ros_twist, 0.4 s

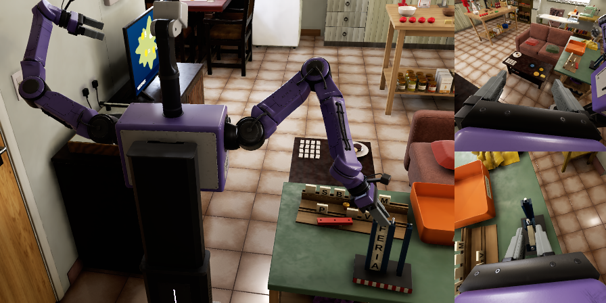R -90 -669 240, -11 -62 -78, -98 18 0, 24. L 480 378 652, 37 -82 -43, -93 -34 -13, 94. Base. Camera -1214 -348 1148, 85 12 -52, 12 -99 -3

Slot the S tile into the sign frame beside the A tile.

right_twist: {linear: {x: 0.098, y: 0.030, z: 0.104}, angular: {x: 0.14, y: 0.04, z: 0.69}}
right_gripper: {position: 0.027}
left_twist: {linear: {x: 0.000, y: 0.000, z: 0.000}, angular: {x: 0.00, y: 0.00, z: 0.00}}
left_gripper: {position: 0.094}
cmd_vel: {linear: {x: 0.000, y: 0.000}, angular: {z: 0.000}}
